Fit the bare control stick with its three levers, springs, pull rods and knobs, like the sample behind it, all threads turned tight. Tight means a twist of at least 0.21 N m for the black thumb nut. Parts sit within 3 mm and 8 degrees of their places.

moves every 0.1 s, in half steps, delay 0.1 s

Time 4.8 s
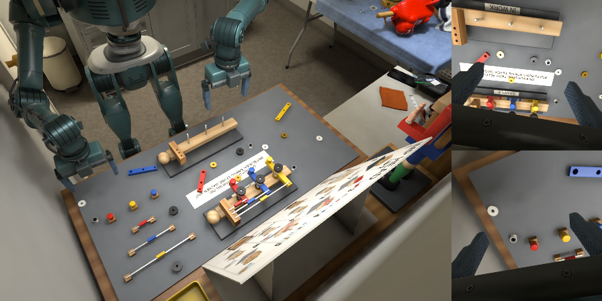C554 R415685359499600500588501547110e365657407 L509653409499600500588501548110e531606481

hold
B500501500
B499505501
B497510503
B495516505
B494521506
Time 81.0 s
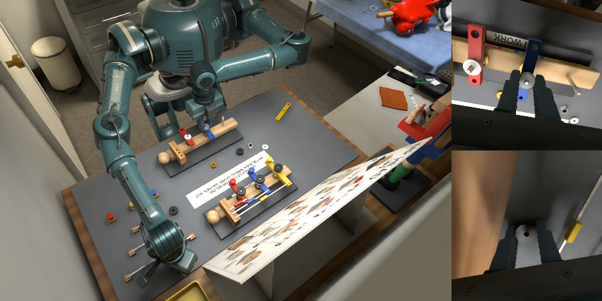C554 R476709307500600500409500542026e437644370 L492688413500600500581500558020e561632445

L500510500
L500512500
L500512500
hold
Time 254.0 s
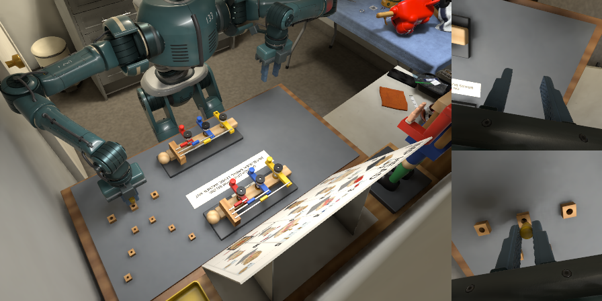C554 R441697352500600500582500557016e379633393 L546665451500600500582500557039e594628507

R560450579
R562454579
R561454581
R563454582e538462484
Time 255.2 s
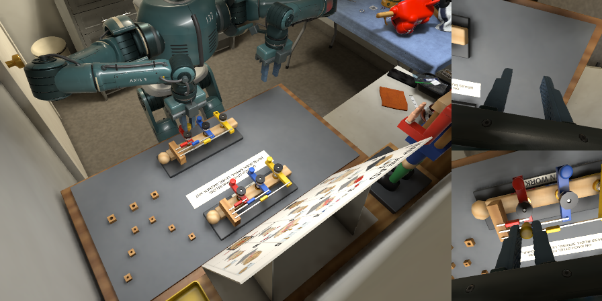C554 R482675404500600499582501557016e410613385 L547665451500600500582500557039e594628507

R568504587e604472508
R563506582e600478513
R559508574e593484517
R545518553e571494515
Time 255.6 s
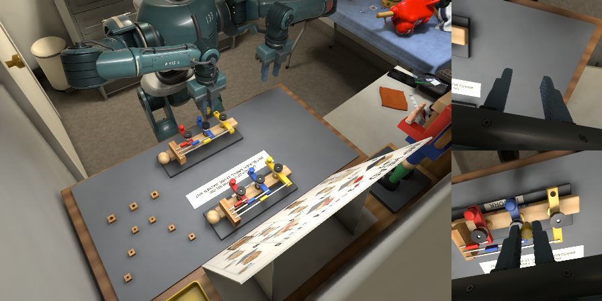C554 R494676420500600499582501557016e432606386 L547665451500600500582500557039e594627507

R524524530
R509518511
hold
hold
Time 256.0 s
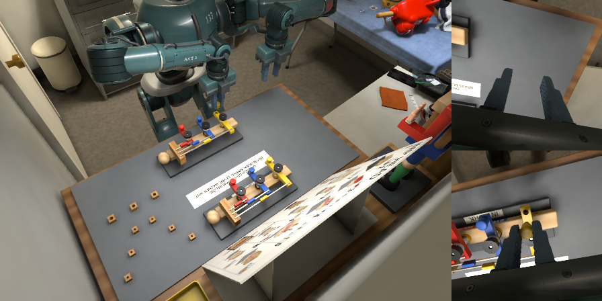C554 R502680430500600500582500557016e443606389 L547665451500600500582500557039e594628507

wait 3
R499502502
R496506505
R496510507
R496510505
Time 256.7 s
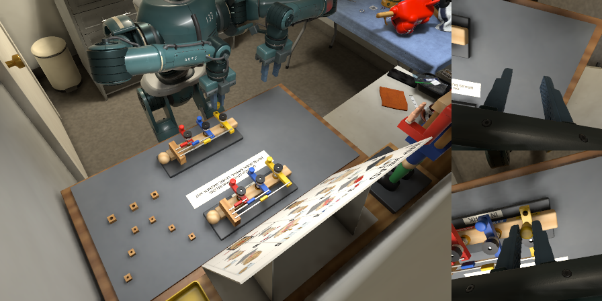C554 R502680431500600500582500557016e443606389 L547665451500600500582500557039e594628507

R497510503
R497512503
R497512503
R497510503
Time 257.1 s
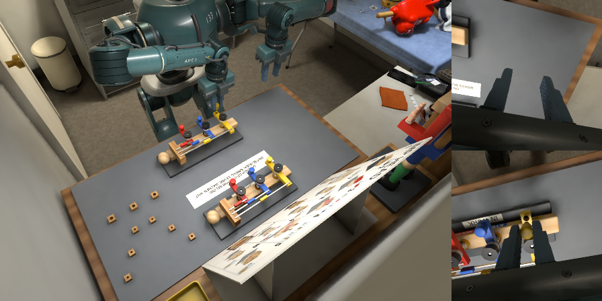C554 R501683432500600500582500557016e444606388 L547665451500600500582500557039e594628507

R499510502
R500512500
R500512500
R500512500
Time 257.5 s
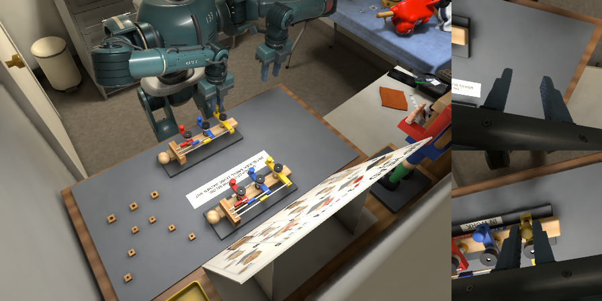C554 R501685432500600500582500557016e445607388 L547665451500600500582500557039e594628507

R500512500
R500512500
R500512500
hold
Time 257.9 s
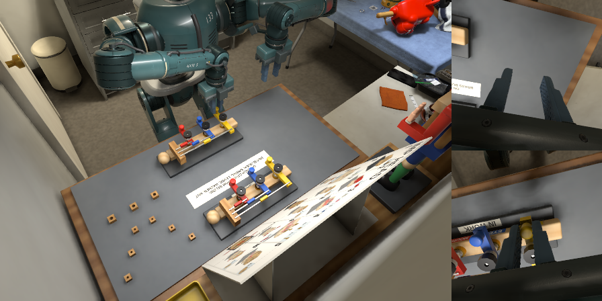C554 R501688432500600500582500557016e445609388 L547665451500600500582500557039e594628507

hold
R500500500
hold
R500500500502500501518
hold
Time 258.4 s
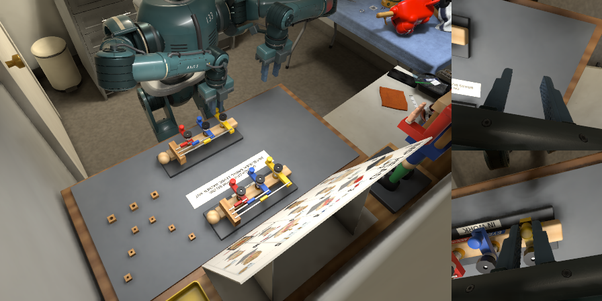C554 R501688432500600500582500557016e446609388 L547665451500600500582500557039e594628507

hold
hold
hold
R500484500
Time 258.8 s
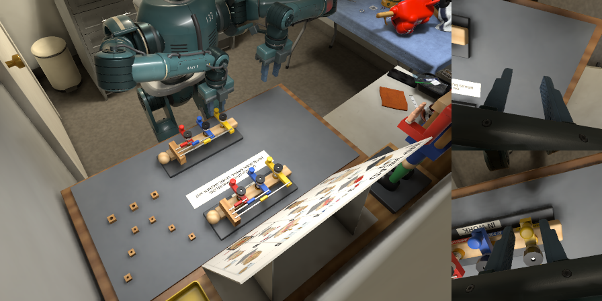C554 R501688432500600501582500557034e445609387 L547665451500600500582500557039e594628507

R500462500
R500442500e482470511
R500430500
R500430500
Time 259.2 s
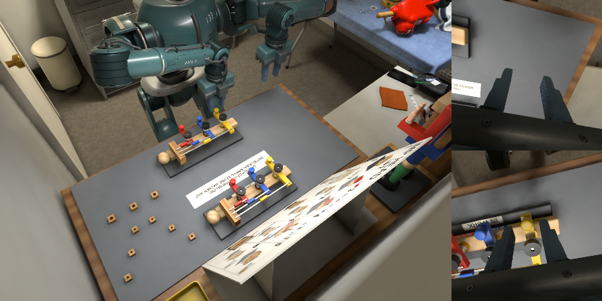C554 R501681432500600500582500557034e443606388 L547665451500600500582500557039e594628507

R500436500
R500450500
R500462500
R500480500
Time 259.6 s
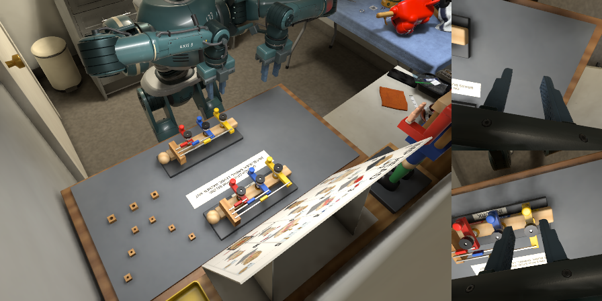C554 R501668432500600501582499557034e439601390 L547665451500600500582500557039e594628507

R500492500
hold
hold
hold
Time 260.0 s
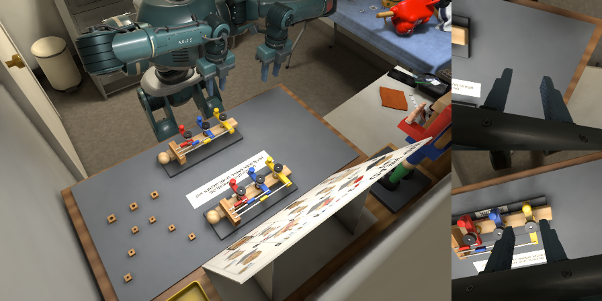C554 R501665432500600501582500557034e439600391 L547665451500600500582500557039e594628507

hold
hold
hold
hold
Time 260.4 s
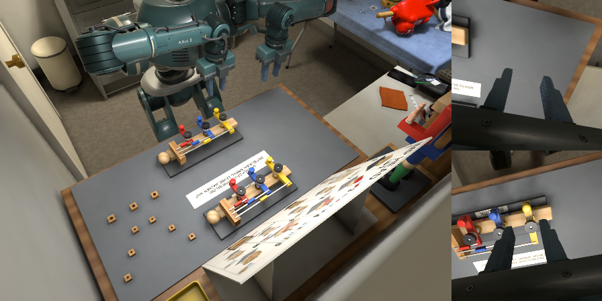C554 R501665432500600501582500557034e439600391 L547665451500600500582500557039e594628507

hold
hold
hold
hold
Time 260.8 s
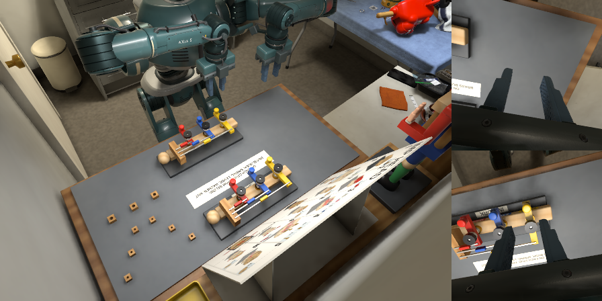C554 R501665432500600501582500557034e439600391 L547665451500600500582500557039e594628507

done
